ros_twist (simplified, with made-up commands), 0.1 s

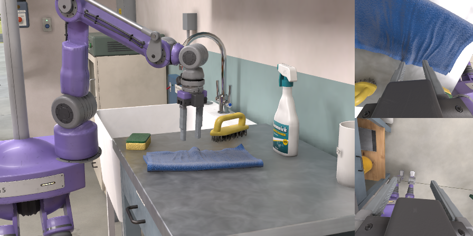R 392 -97 1108, 0 0 -100, 0 -100 0, 80. L 248 476 949, -7 -3 -100, 18 -98 2, 40. Camera 1512 -8 1324, -92 32 -23, 34 94 -2

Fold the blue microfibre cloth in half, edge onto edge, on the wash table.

right_twist: {linear: {x: 0.000, y: 0.000, z: 0.000}, angular: {x: 0.00, y: 0.00, z: 0.00}}
right_gripper: {position: 0.080}
left_twist: {linear: {x: -0.092, y: -0.194, z: 0.004}, angular: {x: -0.01, y: 0.15, z: 0.53}}
left_gripper: {position: 0.040}
